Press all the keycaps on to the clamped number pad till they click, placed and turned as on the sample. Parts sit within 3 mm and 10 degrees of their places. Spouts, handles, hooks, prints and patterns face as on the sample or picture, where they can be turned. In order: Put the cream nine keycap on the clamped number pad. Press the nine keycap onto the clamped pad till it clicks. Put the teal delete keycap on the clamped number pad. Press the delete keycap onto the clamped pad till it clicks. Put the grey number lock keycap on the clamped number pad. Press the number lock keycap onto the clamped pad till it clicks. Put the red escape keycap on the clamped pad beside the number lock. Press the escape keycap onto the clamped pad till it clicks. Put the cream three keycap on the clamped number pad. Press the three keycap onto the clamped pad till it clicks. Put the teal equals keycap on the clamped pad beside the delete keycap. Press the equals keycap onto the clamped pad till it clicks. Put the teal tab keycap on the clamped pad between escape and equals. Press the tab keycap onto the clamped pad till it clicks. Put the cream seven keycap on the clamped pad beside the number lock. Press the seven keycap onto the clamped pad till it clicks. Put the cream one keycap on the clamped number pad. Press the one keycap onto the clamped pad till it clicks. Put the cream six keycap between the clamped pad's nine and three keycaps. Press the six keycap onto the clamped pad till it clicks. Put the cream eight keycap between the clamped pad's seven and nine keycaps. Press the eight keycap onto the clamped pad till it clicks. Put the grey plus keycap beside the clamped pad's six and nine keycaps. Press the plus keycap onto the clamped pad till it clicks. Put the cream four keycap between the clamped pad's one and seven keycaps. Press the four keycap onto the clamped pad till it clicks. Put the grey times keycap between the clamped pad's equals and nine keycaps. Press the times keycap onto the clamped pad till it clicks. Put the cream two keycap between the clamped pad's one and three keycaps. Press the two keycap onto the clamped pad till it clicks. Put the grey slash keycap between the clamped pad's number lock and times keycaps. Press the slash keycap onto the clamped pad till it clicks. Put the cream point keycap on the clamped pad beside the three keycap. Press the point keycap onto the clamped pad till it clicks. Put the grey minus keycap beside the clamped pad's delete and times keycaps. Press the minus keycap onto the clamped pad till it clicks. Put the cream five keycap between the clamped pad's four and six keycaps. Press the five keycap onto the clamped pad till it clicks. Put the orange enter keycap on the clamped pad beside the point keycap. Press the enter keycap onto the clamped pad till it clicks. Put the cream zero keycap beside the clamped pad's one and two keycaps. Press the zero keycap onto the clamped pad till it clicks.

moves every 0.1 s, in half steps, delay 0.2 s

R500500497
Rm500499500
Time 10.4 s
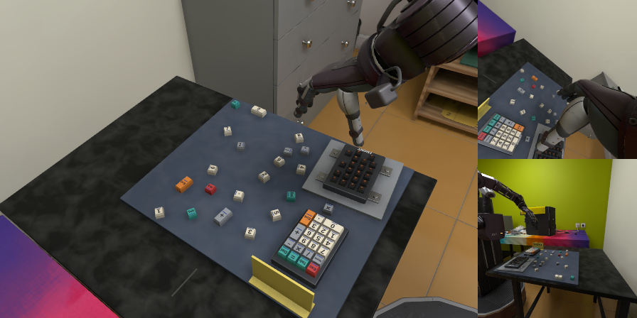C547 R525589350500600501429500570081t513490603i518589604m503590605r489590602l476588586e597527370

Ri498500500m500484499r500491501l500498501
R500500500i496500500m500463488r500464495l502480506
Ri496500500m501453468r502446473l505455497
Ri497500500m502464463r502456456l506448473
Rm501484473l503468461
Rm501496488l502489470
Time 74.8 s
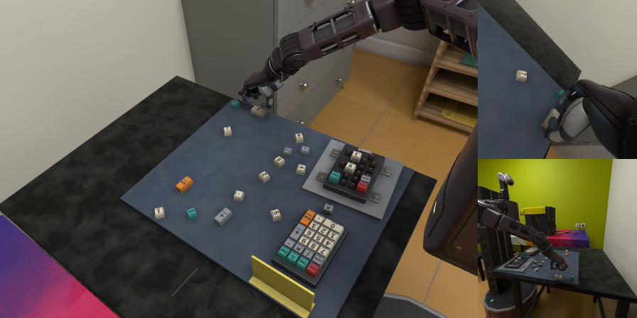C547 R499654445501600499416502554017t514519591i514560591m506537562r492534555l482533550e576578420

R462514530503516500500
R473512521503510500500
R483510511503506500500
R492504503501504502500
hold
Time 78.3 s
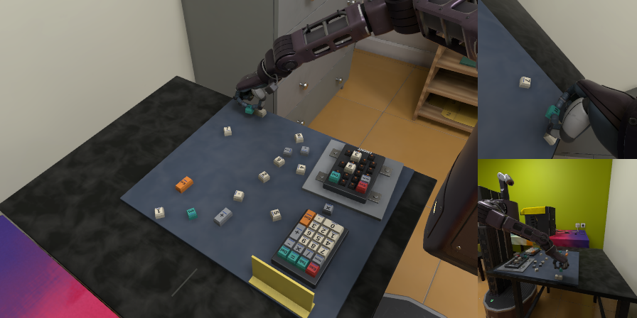C547 R498653440500600500408500539006t514525590i515551592m506537557r492535551l482534546e575579419

R575484395497434500500
R573484393499434498500
R573484393499432498500
R573484393499432498500
R572484394498434501500
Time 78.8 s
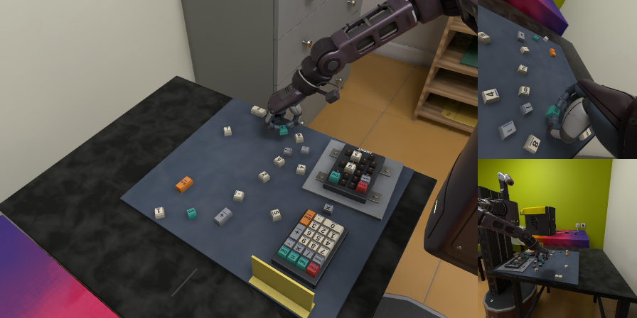C547 R517650413501600501402501481006t514525590i515551592m506537557r492535551l482534546e595572421

R568486400498438501500
R563488409499442498500
R555490418499448498500e513494497
R546494430499456498500
R539500443499464498500
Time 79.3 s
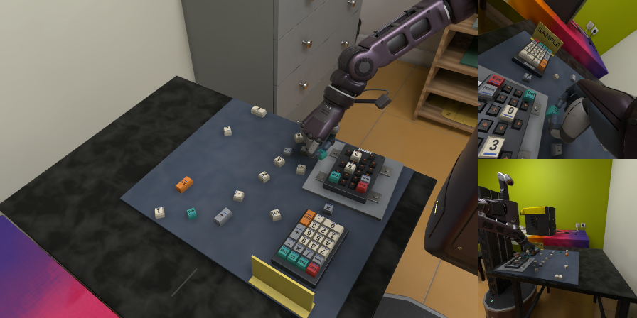C547 R535646389500600501426501432006t514525590i515551592m506537557r492535551l482534546e607571419

R531508455499472498500
R521510468499480498500
R512510480499488498500
R507506489500494500500
hold
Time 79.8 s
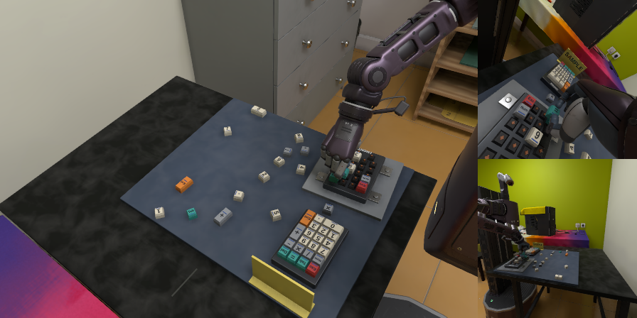C547 R544647377500600501447501415006t514525590i515551592m506537557r492535551l482534546e608571419

hold
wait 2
R499500498
R496502498
hold
R499500498
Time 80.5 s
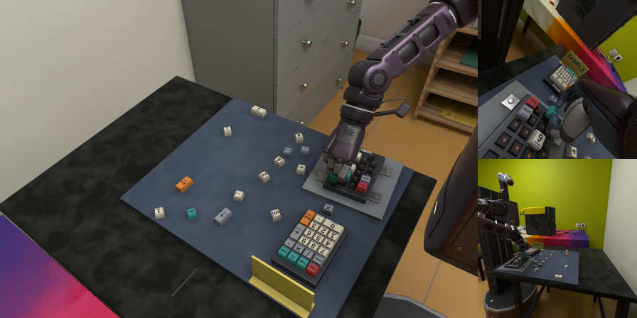C547 R544648376500600501448501414006t514525590i515551592m506537557r492535551l482534546e607572419

hold
hold
Rt501500500i501496498
hold
hold
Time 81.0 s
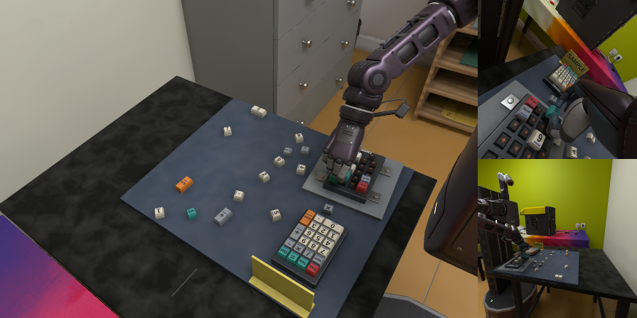C547 R544648376500600501448501414006t514525590i515551592m506537557r492535551l482534546e607572419

R500510500500502500500
R500520500500504500500i500498499
R500520500500504500500
R499514498t499500499m500500501
Rl500500501
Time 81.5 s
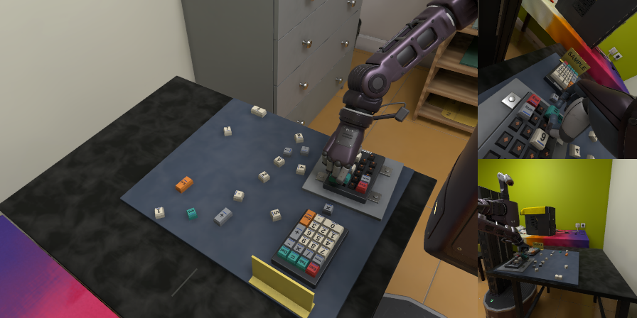C547 R544651376500600500447500415007t516524591i516549592m506537557r492535551l482534546e607573419

R499502498t499501499r500500501
Rt500502500i500498500
hold
Rt500501500
Rt500500499i500499499
